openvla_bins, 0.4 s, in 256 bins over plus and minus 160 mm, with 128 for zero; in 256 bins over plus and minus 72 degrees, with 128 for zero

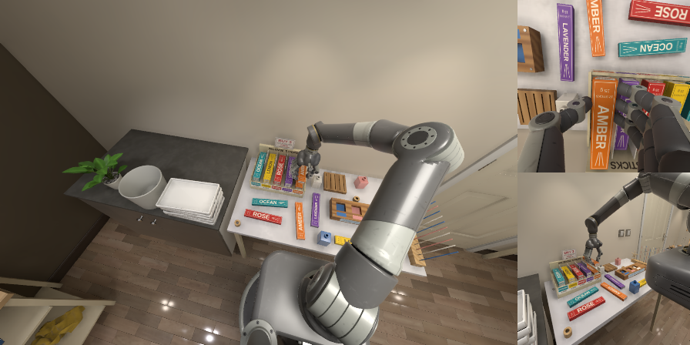R 243 9 960, -4 65 76, -98 -18 10, 38, tips 0 -31 176, 30 30 177, 0 30 178, -30 29 178. Base. Camera 949, 0 -61 -79

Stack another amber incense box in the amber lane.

129 130 136 128 128 128 39 128 128 128 128 128 128 128 128 128 128 128 128 128 128 128
